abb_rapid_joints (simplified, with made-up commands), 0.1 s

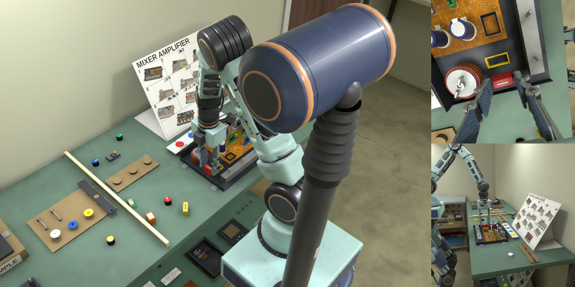R joints -4 33 -24 121 25 31 51, 423 -121 891, 0 -1 -100, -100 -1 0, 41. Torso joints 397. Base. Camera -273 573 1904, 51 -53 -68, -72 -70 1
MoveAbsJ [-3.5,33.3,-24.0,120.6,25.0,31.0,50.7], v10, fine, tool0;
g_MoveTo 40.9;
Set_torso [397.0];
Set_base [0.0,0.0,0.0];

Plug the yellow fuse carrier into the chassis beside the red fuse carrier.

MoveAbsJ [-7.3,28.2,-26.7,121.9,21.2,34.2,52.6], v300, fine, tool0;
g_MoveTo 27.9;
Set_base [0.0,-0.2,0.0];
